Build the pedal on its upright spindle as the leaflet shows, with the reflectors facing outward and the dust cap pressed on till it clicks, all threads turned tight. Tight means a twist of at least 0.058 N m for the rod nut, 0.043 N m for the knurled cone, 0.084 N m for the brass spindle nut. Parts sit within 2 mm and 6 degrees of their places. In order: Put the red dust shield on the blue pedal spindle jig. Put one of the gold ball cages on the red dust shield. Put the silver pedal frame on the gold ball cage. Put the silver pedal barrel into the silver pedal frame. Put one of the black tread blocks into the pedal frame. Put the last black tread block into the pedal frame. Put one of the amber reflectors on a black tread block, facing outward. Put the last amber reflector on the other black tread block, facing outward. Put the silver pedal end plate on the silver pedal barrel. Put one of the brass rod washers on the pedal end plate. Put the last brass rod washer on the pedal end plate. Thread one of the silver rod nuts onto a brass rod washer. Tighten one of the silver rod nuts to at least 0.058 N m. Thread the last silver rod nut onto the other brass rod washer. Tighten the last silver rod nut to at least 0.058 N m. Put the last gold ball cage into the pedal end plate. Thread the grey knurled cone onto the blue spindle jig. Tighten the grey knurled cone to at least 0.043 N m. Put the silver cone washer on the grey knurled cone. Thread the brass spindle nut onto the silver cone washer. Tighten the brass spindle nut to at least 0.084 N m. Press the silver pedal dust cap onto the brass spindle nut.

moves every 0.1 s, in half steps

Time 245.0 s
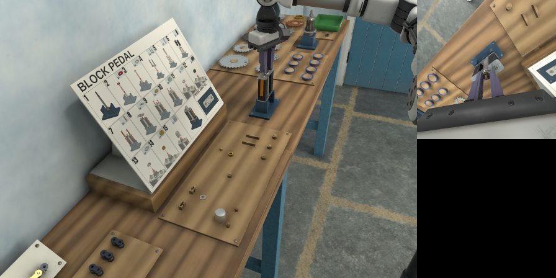C537 R536626497500600501417500444016e619577463

R500500500500594500505
R500500500500602500500e502492499
R500500500501604502500
R500500500501604502500
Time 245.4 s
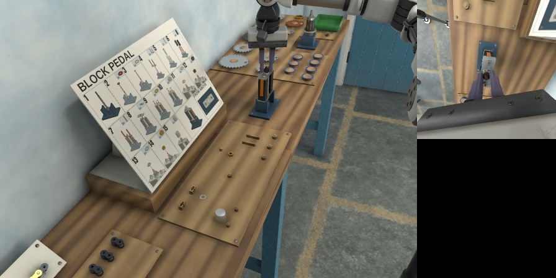C537 R536626497500600501402500518016e620576463

R500500500498604501500e500498500
R500500500498604501500
R500500500501604502500e502490499
R500500500501604502500
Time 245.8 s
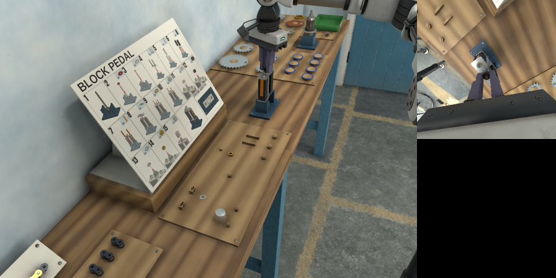C537 R536626497500600500436500577016e620575463

R500500500500604500500e502494499
R500500500500604500500
R500500500500604500500e502492499
R500498500500604500500
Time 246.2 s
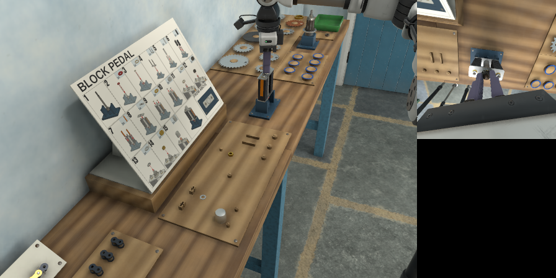C537 R536626497500600500519500598016e620574463

R500498500500602500500e497488500
R500498500501602502500
R500498500501604502500e502490499
R500498500500604500500
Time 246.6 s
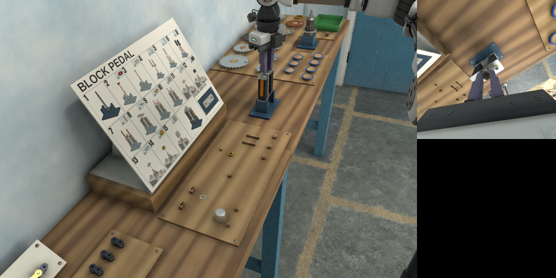C537 R536626497500600500577500564016e620572462

R500498500500604500500e497490500
R500498500501604502500
R500498500501604502500e499484498
R500498500500604500500
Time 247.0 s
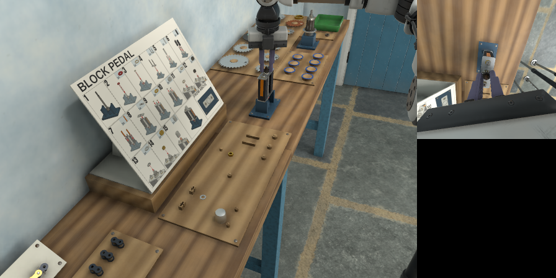C537 R536626496500600500598500481016e620570462

R500498500501604502500
R500498500501604502500e503490497
R500498500501604502500
R500498500500604500500e500486497
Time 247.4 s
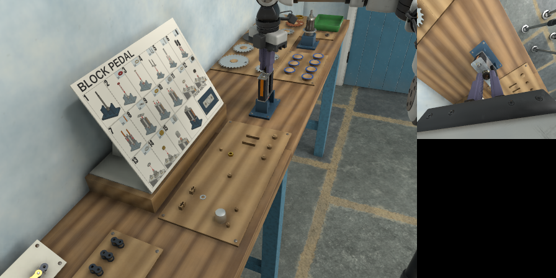C537 R536626496500600500556500417016e620568462

R500498500501604502500e496480498
R500498500501604502500
R500498500501580502510
R500498500500538500507
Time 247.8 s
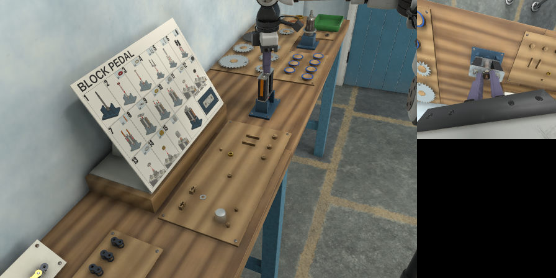C537 R536626496500600500494500400016e620565461

hold
hold
R500498500500476500500e502496499
R500498500500434500500
